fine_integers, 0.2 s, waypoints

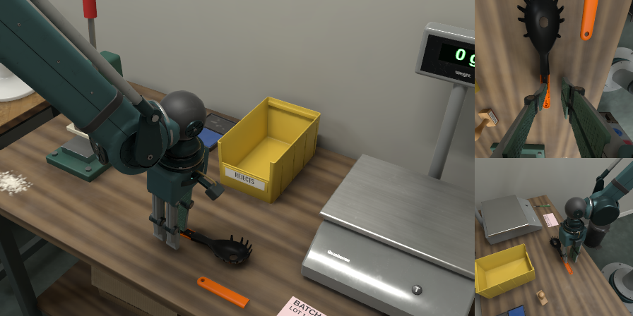R 652 326 37, -10 13 -99, -72 -69 -2, 37. Camera 605 -470 825, 18 77 -61, 97 -22 0
65240,32611,3733,-28060,11880,2170,3661

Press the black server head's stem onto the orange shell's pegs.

65216,32514,3533,-28224,11976,2404,3657
